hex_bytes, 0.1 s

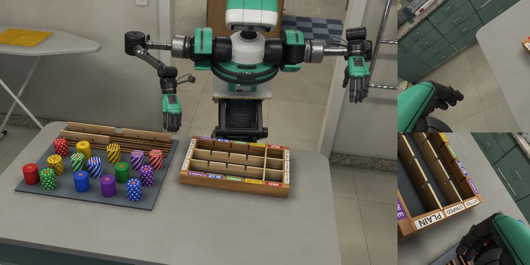R -81 945 1469, -10 100 -1, 31 2 -95, 21, tips 15 29 124, 21 65 125, 4 64 125, -12 65 122, -27 67 109. L 598 764 1457, 0 100 0, 1 0 100, 96, tips 15 12 123, 21 -106 124, 4 -106 125, -13 -107 122, -28 -104 102. Base. Camera 1057, 1 55 83, 100 -2 0

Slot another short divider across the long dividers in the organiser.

7157588258277E68EEC7C800800800800800800800800800800800800800800800800800800800800800000800800800800800800800800800800800800800800800800800800
